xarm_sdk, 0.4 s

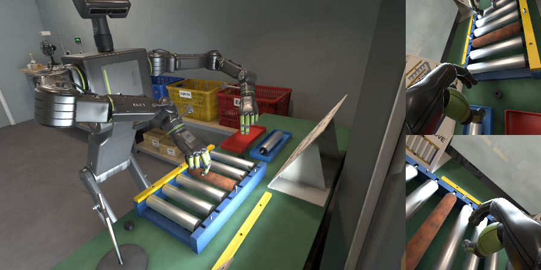R 482 -39 132, 1 1 -100, 100 0 1, 38, tips 15 21 125, 24 73 125, 6 73 126, -10 40 66, -21 39 60. L 477 296 145, 1 0 -100, -51 86 0, 50, tips 15 -14 124, 24 -79 126, 6 -80 125, -10 -40 66, -22 -39 60. Base. Camera 916 -529 562, -57 70 -43, 79 61 -6
right.set_servo_cartesian([482.0, -38.5, 131.7, 179.6, -0.6, 90.0])
right.set_gripper_position(334)
right.move_thumb(14.9, 20.5, 124.5)
right.move_index(23.9, 73.2, 125.3)
right.move_middle(6.5, 73.3, 125.8)
right.move_ring(-9.8, 39.8, 66.1)
right.move_little(-21.5, 39.1, 59.9)
left.set_servo_cartesian([477.2, 295.7, 145.1, -180.0, 0.6, -149.2])
left.set_gripper_position(444)
left.move_thumb(14.5, -14.2, 124.4)
left.move_index(23.6, -79.3, 125.5)
left.move_middle(5.9, -79.5, 124.9)
left.move_ring(-9.9, -40.1, 65.9)
left.move_little(-21.5, -39.0, 59.6)
base.move(0.0, 0.0, 0.0)

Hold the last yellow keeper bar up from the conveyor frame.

right.set_servo_cartesian([398.8, -11.8, 129.4, 180.2, -0.5, 90.1])
right.set_gripper_position(335)
right.move_thumb(14.9, 20.6, 124.5)
right.move_index(24.0, 73.6, 125.0)
right.move_middle(6.5, 73.4, 125.7)
right.move_little(-21.3, 39.1, 60.1)
left.set_servo_cartesian([477.3, 295.7, 144.6, -180.0, 0.6, -149.2])
left.set_gripper_position(446)
left.move_thumb(14.6, -14.1, 124.4)
left.move_index(23.6, -79.4, 125.5)
left.move_middle(5.9, -79.6, 124.9)
left.move_ring(-9.9, -39.7, 65.7)
left.move_little(-21.4, -39.0, 59.8)
base.move(0.0, -0.1, 0.0)
